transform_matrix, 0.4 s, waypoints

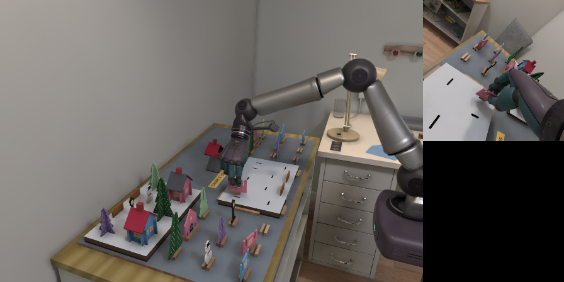R 578 140 85, 0 5 -100, -1 100 5, 0, tips 15 38 124, 24 52 125, 6 53 125, -10 43 56, -22 42 51. Base. Camera 282 1044 631, 36 -85 -39, -92 -39 0
matrix: -1.000 -0.006 0.002 0.578 -0.006 0.999 0.053 0.140 -0.002 0.053 -0.999 0.085; gripper: 0.000; thumb: 0.015 0.038 0.124; index: 0.024 0.052 0.125; middle: 0.006 0.053 0.125; ring: -0.010 0.043 0.056; little: -0.022 0.042 0.051
base: 0.000 0.000 0.000

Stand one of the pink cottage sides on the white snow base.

matrix: -0.999 0.041 0.021 0.577 0.042 0.997 0.061 0.142 -0.018 0.061 -0.998 0.080; thumb: 0.016 0.054 0.118; index: 0.022 0.044 0.121; middle: 0.006 0.045 0.121; little: -0.021 0.041 0.051
